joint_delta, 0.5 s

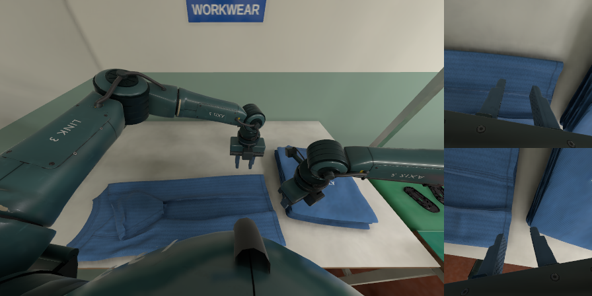R joints 91 49 -105 130 -104 79 49, 350 -166 128, 9 -1 -100, 55 -83 6, 37. L joints 96 5 -112 78 -79 71 74, 478 -21 117, 0 0 -100, 8 -100 0, 38. Torso joints 421. Base. Head 8 44. Camera 111 11 553, 71 10 -69, 14 -99 0

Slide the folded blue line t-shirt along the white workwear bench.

R430478468535440482761500 L429340502282510512527500 B500500500 E500500
